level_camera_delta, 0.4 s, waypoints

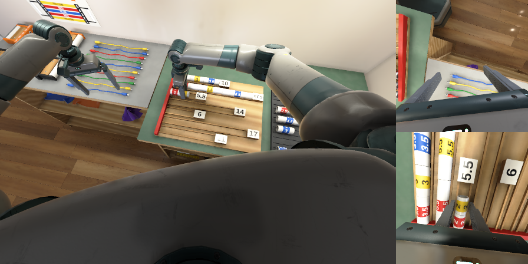R -74 697 515, 0 100 0, -19 0 -98, 42. L -444 585 453, 0 100 0, -98 0 -21, 128. Base. Head -12 68. Camera 1532, 0 93 38, 100 0 0

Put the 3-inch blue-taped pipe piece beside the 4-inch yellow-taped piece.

R502484500500500500500 L500500500500500500500 B500500500 E501500
